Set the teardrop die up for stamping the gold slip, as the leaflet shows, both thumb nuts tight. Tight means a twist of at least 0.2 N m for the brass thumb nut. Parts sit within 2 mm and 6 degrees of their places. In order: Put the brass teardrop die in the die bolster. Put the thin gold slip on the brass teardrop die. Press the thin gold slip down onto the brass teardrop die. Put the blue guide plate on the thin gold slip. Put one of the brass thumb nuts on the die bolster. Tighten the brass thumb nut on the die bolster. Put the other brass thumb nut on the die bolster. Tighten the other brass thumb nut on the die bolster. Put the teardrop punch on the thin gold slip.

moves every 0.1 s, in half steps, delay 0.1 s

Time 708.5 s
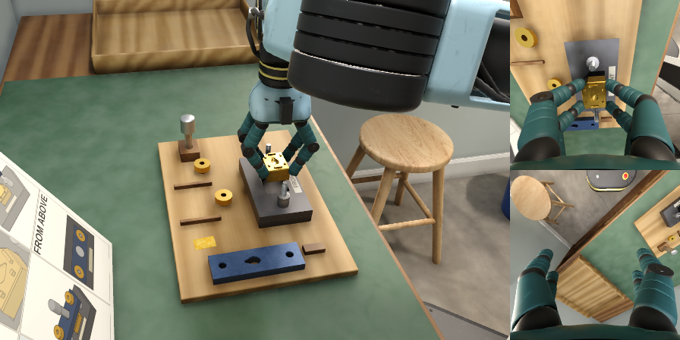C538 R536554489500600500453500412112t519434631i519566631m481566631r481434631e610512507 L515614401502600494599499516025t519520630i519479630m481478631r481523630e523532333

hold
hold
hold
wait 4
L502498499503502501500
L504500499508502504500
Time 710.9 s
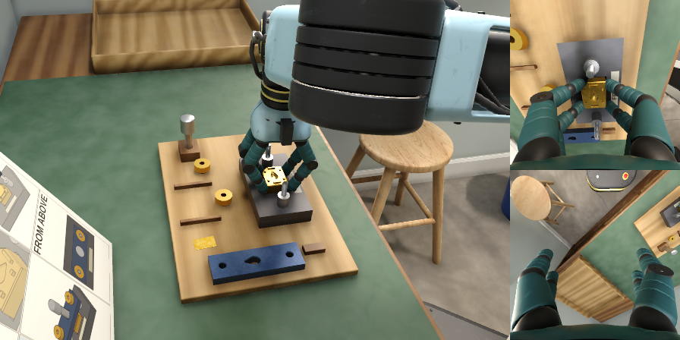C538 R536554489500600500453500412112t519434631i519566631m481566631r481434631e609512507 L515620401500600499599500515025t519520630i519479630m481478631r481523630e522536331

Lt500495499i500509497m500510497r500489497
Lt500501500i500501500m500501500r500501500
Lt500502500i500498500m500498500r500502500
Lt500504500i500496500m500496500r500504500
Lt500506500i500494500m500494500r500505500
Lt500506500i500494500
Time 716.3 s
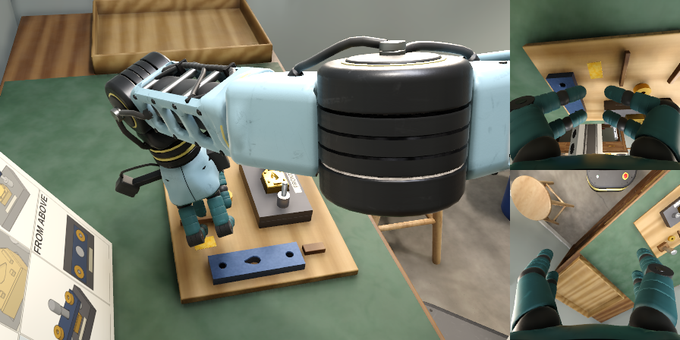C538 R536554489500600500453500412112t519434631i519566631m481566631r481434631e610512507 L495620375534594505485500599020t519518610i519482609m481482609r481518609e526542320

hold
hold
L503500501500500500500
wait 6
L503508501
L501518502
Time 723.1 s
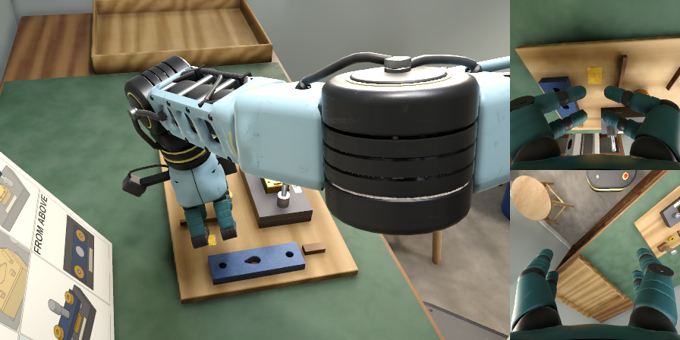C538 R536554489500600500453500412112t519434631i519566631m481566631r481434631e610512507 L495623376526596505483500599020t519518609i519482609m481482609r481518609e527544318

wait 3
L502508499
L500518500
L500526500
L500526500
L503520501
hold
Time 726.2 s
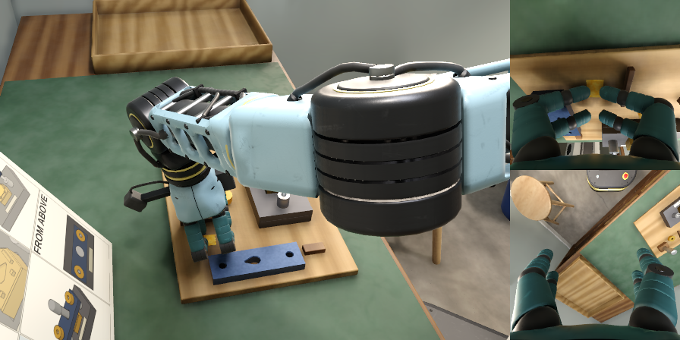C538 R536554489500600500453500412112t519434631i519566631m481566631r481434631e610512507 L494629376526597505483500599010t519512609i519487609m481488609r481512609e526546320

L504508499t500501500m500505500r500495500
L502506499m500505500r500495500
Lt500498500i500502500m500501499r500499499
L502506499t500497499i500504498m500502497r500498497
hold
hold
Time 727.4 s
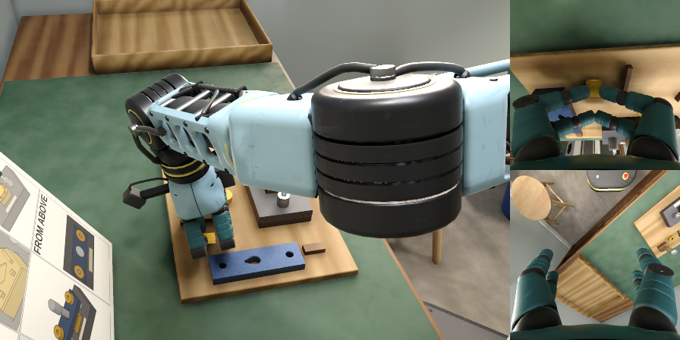C538 R536554489500600500453500412112t519434631i519566631m481566631r481434631e610512507 L494628376526597505484500599010t519512609i519486609m481493608r481507608e526546320

L518458517500554500500
L525458525500562500500i500503498m500501500r500499500
L532462532500566500500
L537466534500566500500e487480530
L539470535500568500500
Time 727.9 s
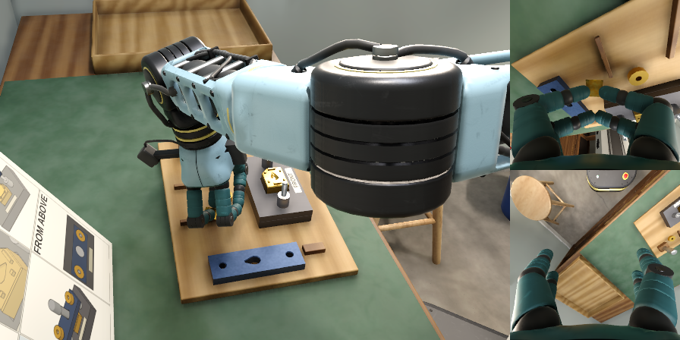C538 R536554489500600500453500412112t519434631i519566631m481566631r481434631e610512507 L498620380525597495522499598010t519512609i519486609m481493608r481507608e525544322

L539474535498566501500
L539474535500566500500
L539474535500566500500
L542476537499566498500
L542476537499568498500
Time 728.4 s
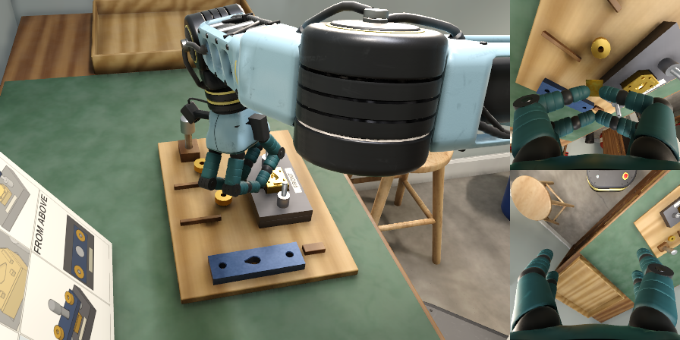C538 R536554489500600500453500412112t519434631i519566631m481566631r481434631e610512507 L506615387520597484563500577010t519512609i519486609m481493608r481507608e523540327

L542480537500566500500e489484537
L542484537500566500500i500504497r500499499e490482539
L539500533500566500500i500505497m500502499r500498499
L535514528500562500500t500497499
L523530520500548500500
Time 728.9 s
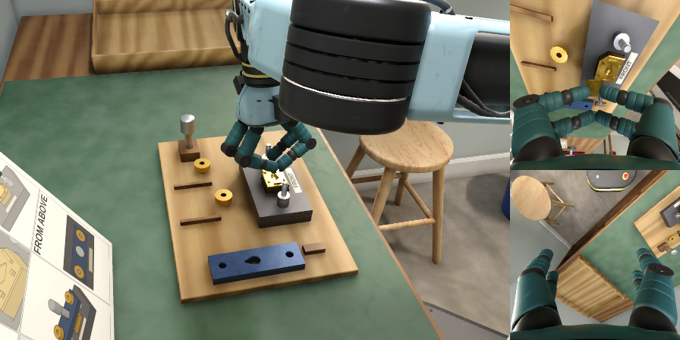C538 R536554489500600500453500412112t519434631i519566631m481566631r481434631e610512507 L513612394510597476591500541010t519512609i519487609m481494608r481507608e521537334

L516538511500530500500t500497498
L508530504
L504518501502506499500t500498499i500503498m500501500r500499500
hold
hold
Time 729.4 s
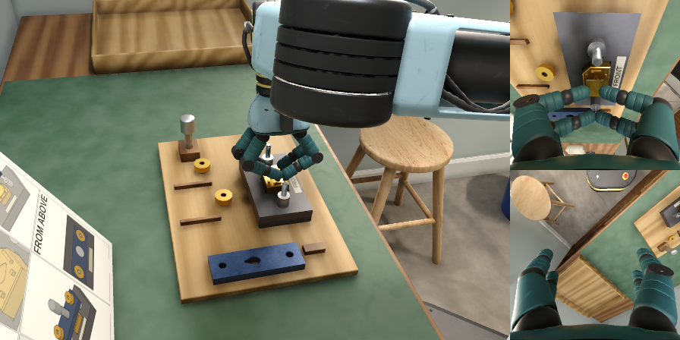C538 R536554489500600500453500412112t519434631i519566631m481566631r481434631e610512507 L515618396506597475597500524010t519512610i519487609m481494608r481507608e520539338

Lr500499499
hold
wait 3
L501500504496498499500
L503500508487494498500
L503502509484494497500
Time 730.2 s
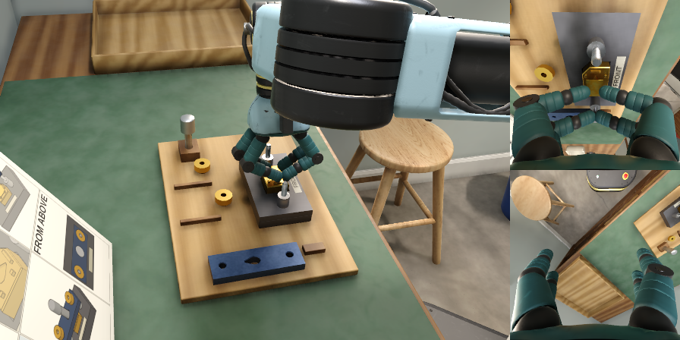C538 R536554489500600500453500412112t519434631i519566631m481566631r481434631e610512507 L515618396506597475597500524010t519512610i519487609m481494608r481507608e520539338

L503502508486496496500
L501504504493498498500
L502504499
L503506497
L503508497
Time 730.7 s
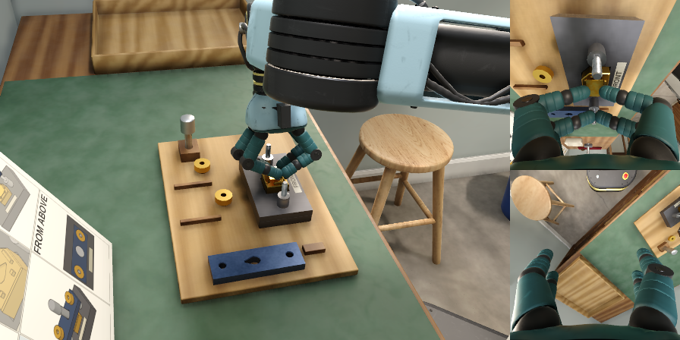C538 R536554489500600500453500412112t519434631i519566631m481566631r481434631e610512507 L516618398509594468596500526010t519512610i519487609m481494608r481507608e518540344

L502510499
L502510499
L502508499
L502498499
hold
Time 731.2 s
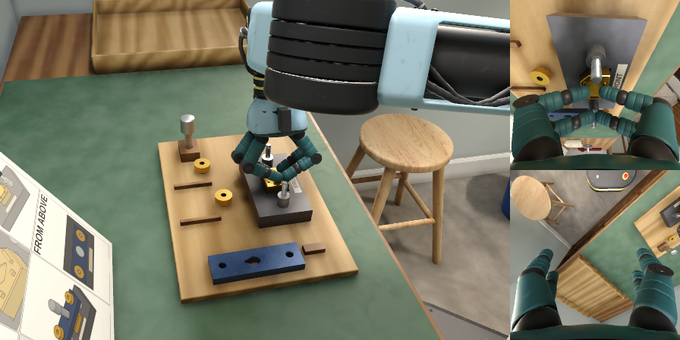C538 R536554489500600500453500412112t519434631i519566631m481566631r481434631e610512507 L516620397509594468596500526010t519512609i519486609m481494608r481507608e518540344

hold
hold
hold
hold
Li500502499m500500499
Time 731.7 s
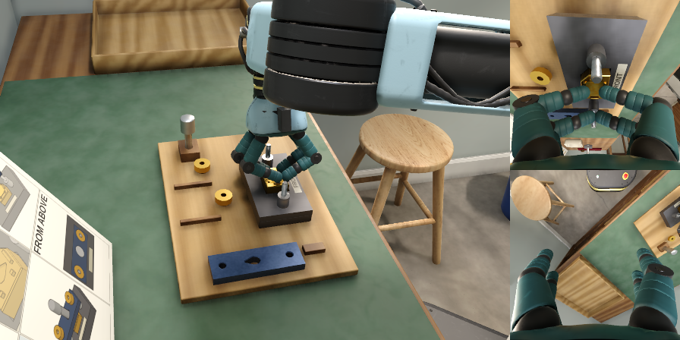C538 R536554489500600500453500412112t519434631i519566631m481566631r481434631e610512507 L516620397509594468596500526010t519512610i519486609m481494608r481507608e518540344

Lt500499500i500501500m500500499r500499500
Lt500501500i500499500m500499500r500501500
Lt500504500i500496500m500497500r500504500
Lt500506500i500495500m500495500r500505500
Li500498500
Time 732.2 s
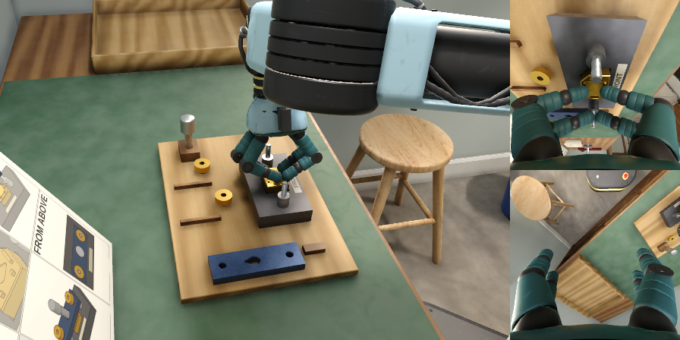C538 R536554489500600500453500412112t519434631i519566631m481566631r481434631e610512507 L516620397509594468596500526014t519514610i519484609m481491608r481509608e518540344

Lt500501500i500501500m500494500r500505500
hold
L502498499
L502488499m500498501
L502478499r500501501
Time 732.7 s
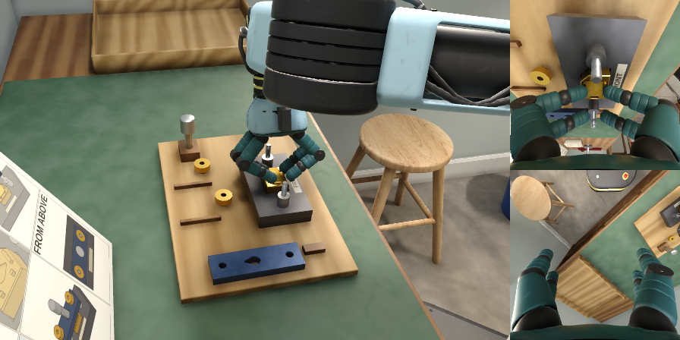C538 R536554489500600500453500412112t519434631i519566631m481566631r481434631e610512507 L516620397509594468596500526016t519516610i519484609m481485608r481515609e518540344

L502472499
L502472499
L502480499r500501500
hold
hold
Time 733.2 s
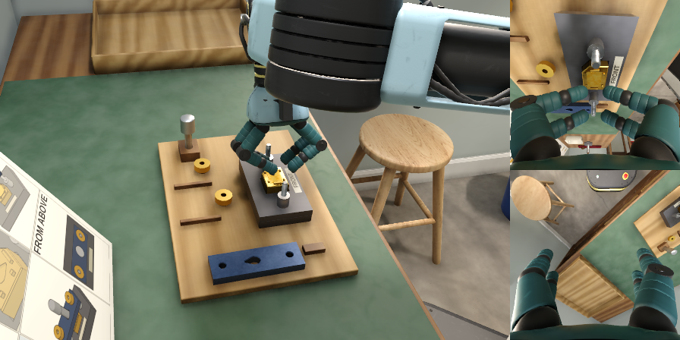C538 R536554489500600500453500412112t519434631i519566631m481566631r481434631e610512507 L516615397509594468596500526016t519516610i519484609m481484609r481516609e519539343

hold
L502498499
Lt500502503i500497503m500497503r500502503
Lt500513514i500486514m500486514r500513514
Lt500530521i500468522m500468522r500532522
Lt500540517i500457518m500457518r500543518
Lt500532507i500463508m500463508r500537508
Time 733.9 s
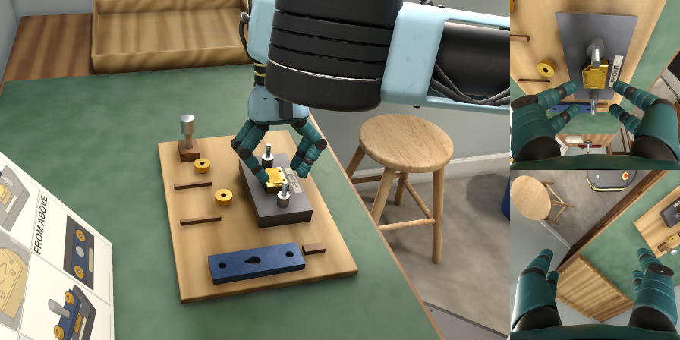C538 R536554489500600500453500412112t519434631i519566631m481566631r481434631e610512507 L516615397509594468596500526059t518538629i519464628m481464627r481536627e519539343

hold
Lt500509499
hold
Lt500501500i500501500m500501500r500499500
L497492499t500488500i500512500m500513500r500488500
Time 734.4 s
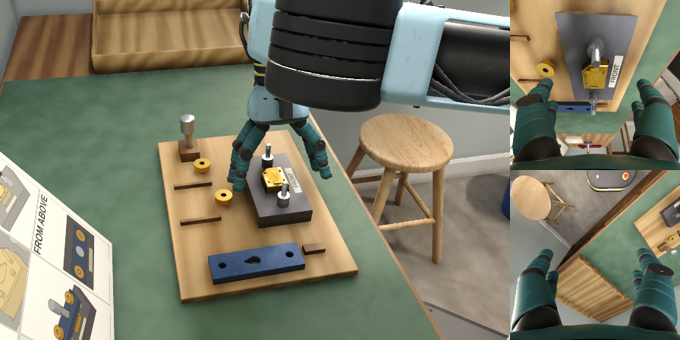C538 R536554489500600500453500412112t519434631i519566631m481566631r481434631e610512507 L516615397509594468596500526112t518566631i519434631m481434631r481566631e519539343

L489482497r500488500
L475474496t500490500i500511500m500511500r500489500
L460472492t500491500i500510500m500509500r500490500
L451478491t500497500i500505501m500505501r500495501
L446486491t500497500i500504500m500504500r500496500
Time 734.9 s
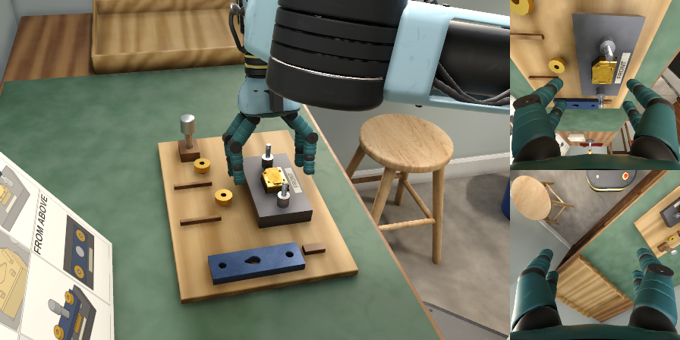C538 R536554489500600500453500412112t519434631i519566631m481566631r481434631e610512507 L511611397509594468596500526085t518550632i519449632m481450631r481550631e519538342

L457498491t500500499i500501500r500499500
L470510493t500496500i500506500m500507500r500493500
L484516497t500499500i500501500m500501500r500499500
Lt500495500i500507500m500507500r500493500
Lt500499500i500501500m500502500r500499500
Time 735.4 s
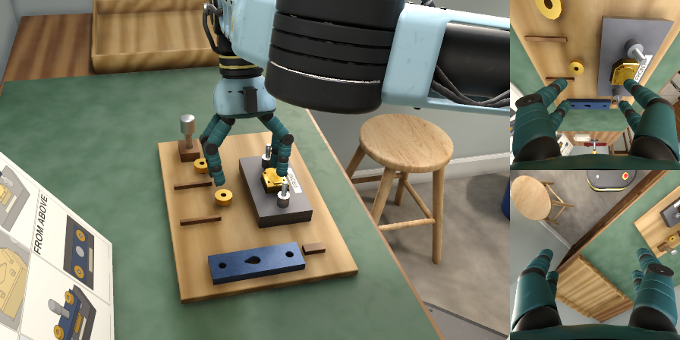C538 R536554489500600500453500412112t519434631i519566631m481566631r481434631e610512507 L504612396509594468596499526078t518547631i519454632m481455632r481546632e519538342

L502500499t500500499i500499499m500498499r500502499
Li500497499
Lt500501500
Lm500498500
hold
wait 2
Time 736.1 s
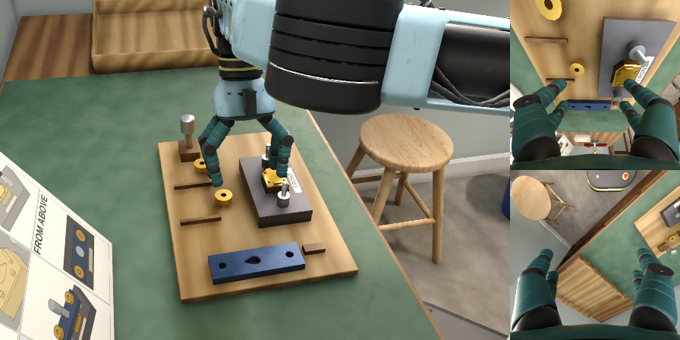C538 R536554489500600500453500412112t519434631i519566631m481566631r481434631e610512507 L504612396509594468596500526078t518547631i519453631m481453631r481547631e519539342

L502502499
L503504501
L503508503
L503508503
L503508501
hold
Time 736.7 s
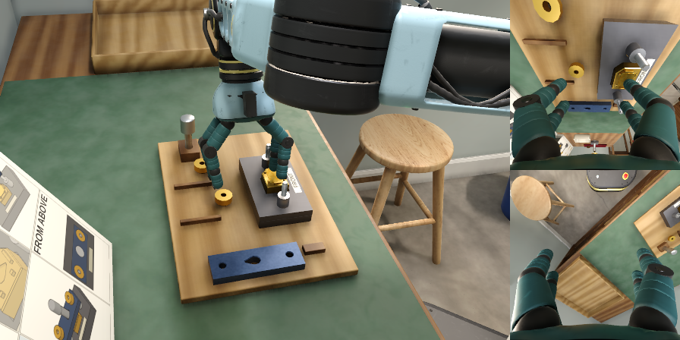C538 R536554489500600500453500412112t519434631i519566631m481566631r481434631e610512507 L504613396509594468596500526078t518547631i519453631m481453631r481547631e519539343

L502504499
hold
L502504499
hold
L502504499
L502498499
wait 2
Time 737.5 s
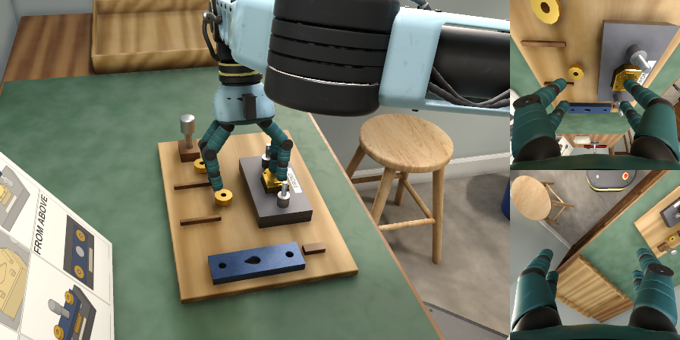C538 R536554489500600500453500412112t519434631i519566631m481566631r481434631e610512507 L504614396509594468596499526078t518547631i519453631m481453631r481547631e519540343

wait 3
L502500499
hold
hold
L503500497
hold
hold
L503500497
hold
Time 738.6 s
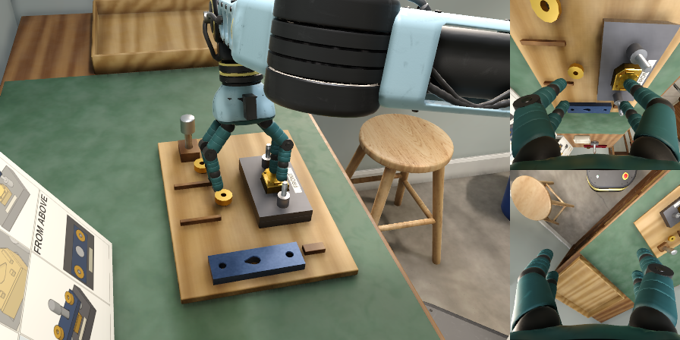C538 R536554489500600500453500412112t519434631i519566631m481566631r481434631e610512507 L504614396509594468596500526078t518547631i519453631m481453631r481547631e519540343

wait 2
L502502499
hold
L503502497
Lt501500500
hold
L503502497
L503502497
L505502496
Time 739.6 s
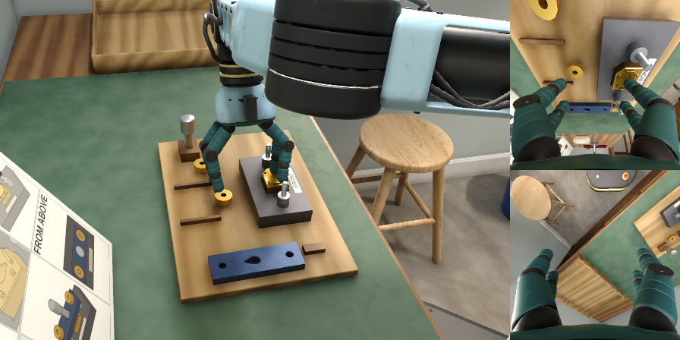C538 R536554489500600500453500412112t519434631i519566631m481566631r481434631e610512507 L504614395509594468596499526078t519547631i519453631m481453631r481547631e519540342

hold
L503502497
Lt499500500
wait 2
L502496499
L502492499t500506500i500494500m500495500r500506500
L499488498t500520500i500482500m500483500r500518500
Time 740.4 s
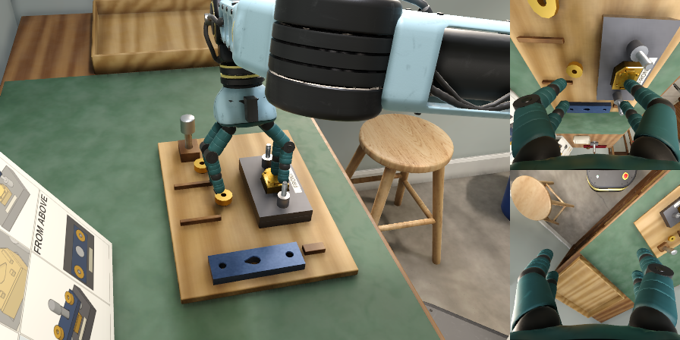C538 R536554489500600500453500412112t519434631i519566631m481566631r481434631e610512507 L504614395509594468596499526078t518547631i519453631m481453631r481547631e519540342

L496488499t500516500m500483500
L493492498t500509500
L491496499
L489498497
L489498497
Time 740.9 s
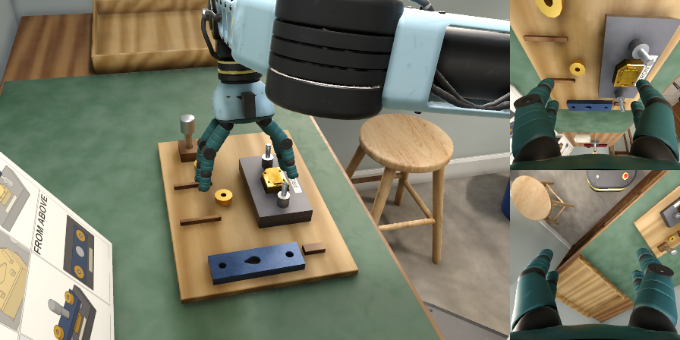C538 R536554489500600500453500412112t519434631i519566631m481566631r481434631e610512507 L503613395509594468596500526112t518565631i519435631m481435631r481565631e519539342

L489498497
L489498499
L489498499
L489500499
L493500498
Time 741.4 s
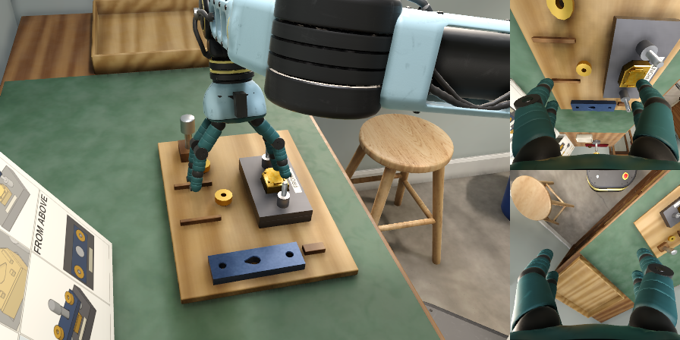C538 R536554489500600500453500412112t519434631i519566631m481566631r481434631e610512507 L500613395509594468596500526112t518565631i519435631m481435631r481565631e519540342

hold
hold
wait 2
L502500499
L503504501
L503506501
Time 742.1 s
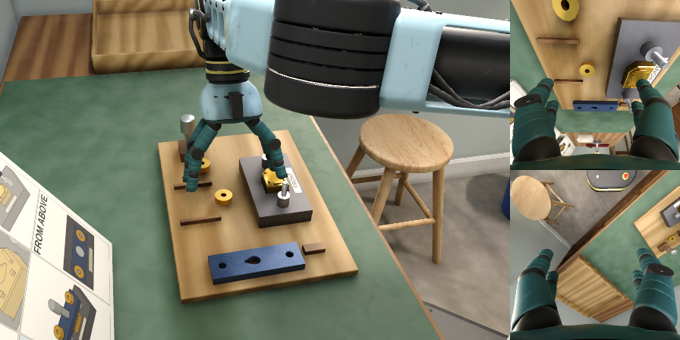C538 R536554489500600500453500412112t519434631i519566631m481566631r481434631e610512507 L499613394509594468596500526112t518565631i519435631m481435631r481565631e519540342

L503506501
L502506499
hold
L502504499
hold
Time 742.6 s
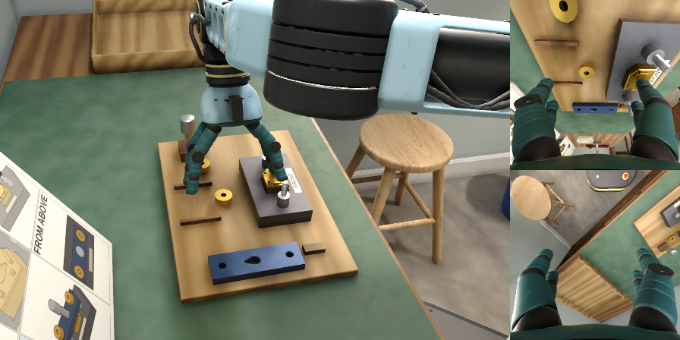C538 R536554489500600500453500412112t519434631i519566631m481566631r481434631e610512507 L499614395509594468596500526112t518565631i519435631m481435631r481565631e519540343

L502502499
L502502499
L502504499
Lt501500499
L502498499
L502498499
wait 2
Lt500500501
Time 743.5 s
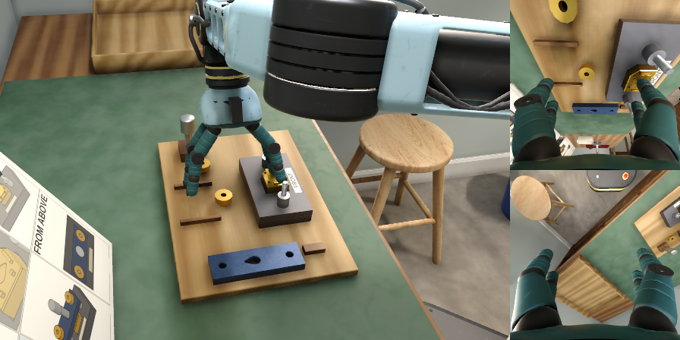C538 R536554489500600500453500412112t519434631i519566631m481566631r481434631e610512507 L499615395509594468596500526112t519565630i519435631m481435631r481565631e519541343

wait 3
L503500497t500499500
hold
L504500494
hold
hold
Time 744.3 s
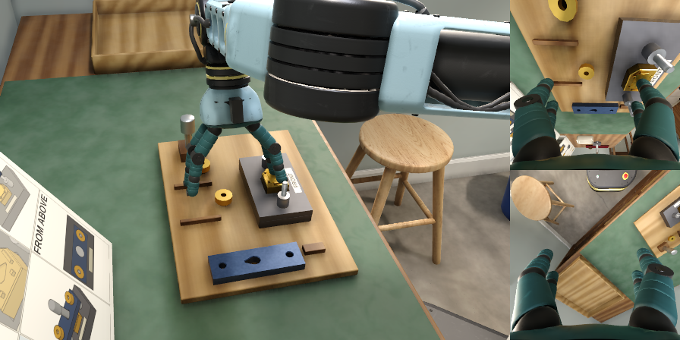C538 R536554489500600500453500412112t519434631i519566631m481566631r481434631e610512507 L500615394509594468596500526112t519565631i519435631m481435631r481565631e519541342

L503498497
hold
hold
hold
L502480499
L502460499500502500500t500494500i500507500m500506500r500493500
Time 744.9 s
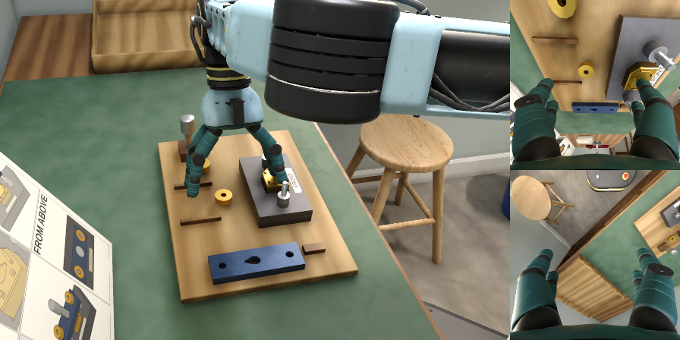C538 R536554489500600500453500412112t519434631i519566631m481566631r481434631e610512507 L500615394509594468596500526112t519565631i519435631m481435631r481565631e519541342

L503446497503512501500t500488500i500513500m500512500r500487500
L506446492504524501500t500489500i500512500m500512500r500488500
L509452478509544501500t500489500i500512500m500511500r500488500
L513460462513562500500t500489500i500512500m500511500r500488500
L517474444516578499500t500489500i500512500m500511500r500488500
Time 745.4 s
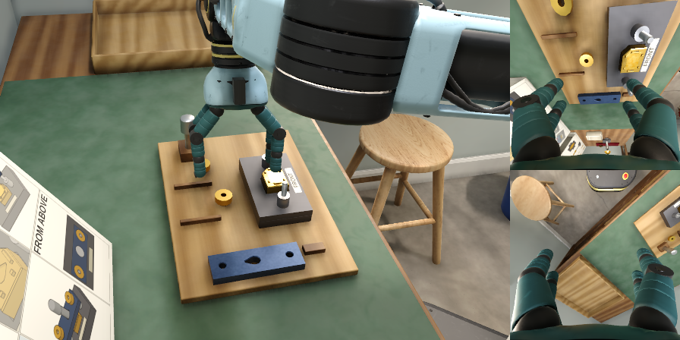C538 R536554489500600500453500412112t519434631i519566631m481566631r481434631e610512507 L500605392503595470599500511083t519549631i519450631m481449631r481550631e520538338

L521488432518588498500t500489500i500512500m500511500r500488500e544510391
L525500422519594494500t500489500i500511500m500511500r500489500e557518380
L526508420518598492500t500496500i500505500m500510500r500495500
L526514420517598488500t500496500i500504500m500504500r500496500
L525520422515598487500t500499500
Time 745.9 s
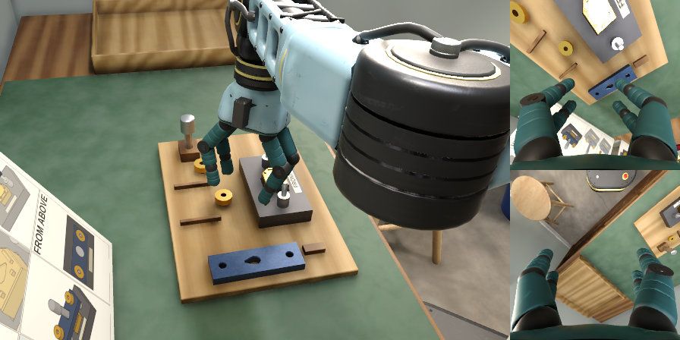C538 R536554489500600500453500412112t519434631i519566631m481566631r481434631e610512507 L504604378492599485587500451055t519535631i519464631m481464631r481536631e529540316

L521530430514596485500t500495499i500507499m500505499r500493499
L518540441512592485500t500499500i500501500m500501500r500499500
L511546458508582487500m500501500
L508548472506570487500t500501500
L504544486503548491500i500499500r500501500
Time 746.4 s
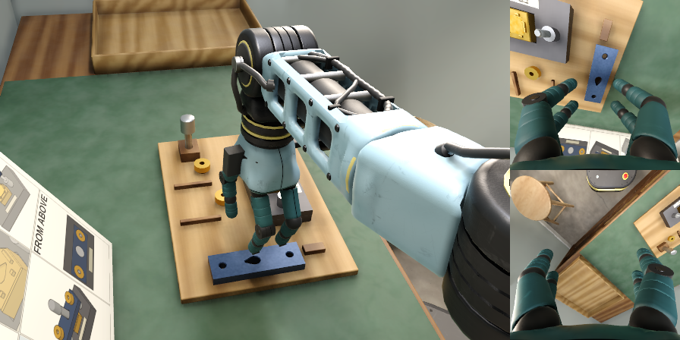C538 R536554489500600500453500412112t519434631i519566631m481566631r481434631e609512507 L507611366496600499541500409050t519533631i519467631m481466631r481533631e544548300

L504540494500530494500
L504526499
hold
hold
hold
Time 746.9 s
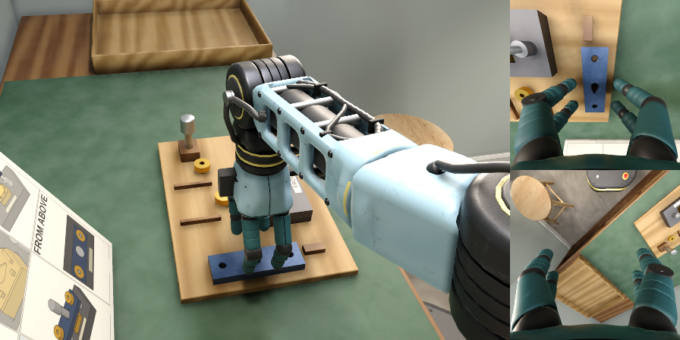C538 R536554489500600500453500412112t519434631i519566631m481566631r481434631e609512507 L508618365500600500524500403050t519533631i519467631m481466631r481533631e544549299

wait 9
L503514501
L504528499502498499500
L504536499
L502534499
L503526501500500500500
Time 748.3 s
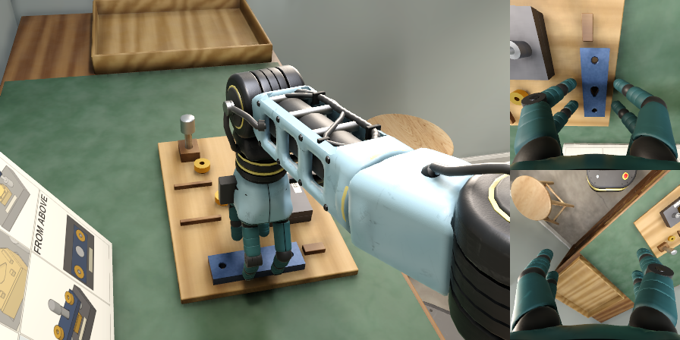C538 R536554489500600500453500412112t519434631i519566631m481566631r481434631e609512507 L508621365500600500525500403050t519533631i519467631m481466631r481533631e544550299

L503520501
hold
hold
hold
Lt500494500i500506500m500506500r500494500
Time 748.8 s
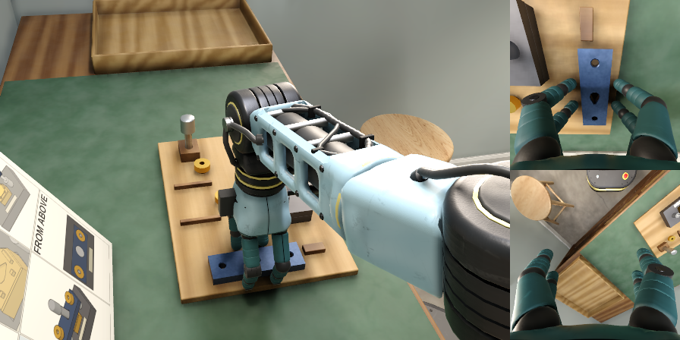C538 R536554489500600500453500412112t519434631i519566631m481566631r481434631e609512507 L508625365500600500525500403050t519533631i519467631m481466631r481533631e543550300

Lt500498500i500503500m500503500r500497500
Lt500491498i500514497m500514497r500486497
Lt500495500i500505500m500505500r500495500
Lt500496500i500501500m500504500r500496500
Lt500496500i500508499m500508499r500492499
L502500499t500488496i500521493m500521493r500479493
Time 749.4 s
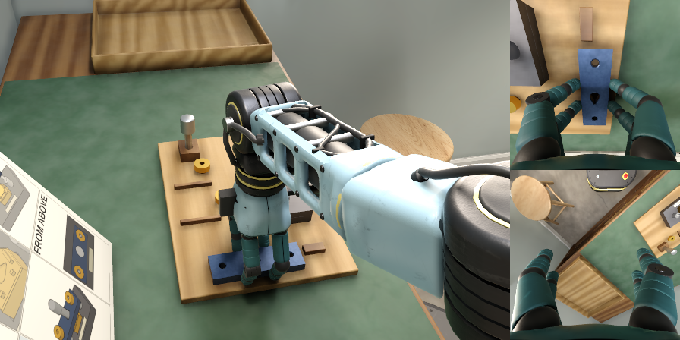C538 R536554489500600500453500412112t519434631i519566631m481566631r481434631e609512507 L508625365500600500525500403036t519526631i519474631m481474631r481526631e543550300

Lt500480493i500532487m500532487r500469487
Lt500480493i500532487r500469487
Lm500531487
Li500531487
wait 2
L503478501500506500500
L504458505500514500500
L505440521500536500500
L510432537500558500500
